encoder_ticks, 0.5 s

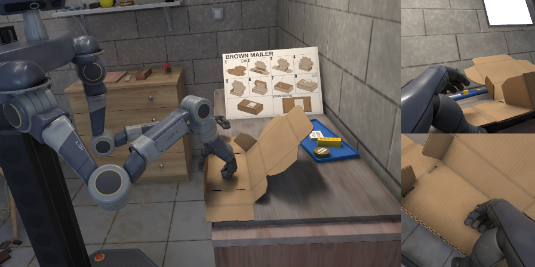R joints 28 58 -63 84 51 -89 38, 521 -81 865, -35 14 -92, 93 14 -34, 59, tips 15 6 124, 21 79 125, 4 80 123, -11 79 120, -28 82 109. L joints 28 0 -9 88 102 -51 -76, 533 158 868, 62 -65 -44, -58 -1 -82, 80, tips 17 2 125, 21 -93 125, 4 -93 125, -13 -94 121, -27 -95 107. Torso joints 527. Base. Camera 570 -968 1390, -8 91 -41, 99 5 -9
2361,2710,1331,3002,2629,1032,2485,59,15,6,124,21,79,125,4,80,123,-11,79,120,-28,82,109,2370,2053,1943,3051,3206,1465,1186,80,17,2,125,21,-93,125,4,-93,125,-13,-94,121,-27,-95,107,527,0,0,2048

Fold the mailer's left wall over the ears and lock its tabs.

2357,2699,1325,2973,2640,1031,2476,62,15,8,125,21,85,126,4,85,125,-12,81,122,-28,82,109,2362,2038,1936,3064,3232,1523,1238,96,14,14,122,21,-103,125,4,-106,125,-13,-107,121,-28,-104,102,526,0,0,2048
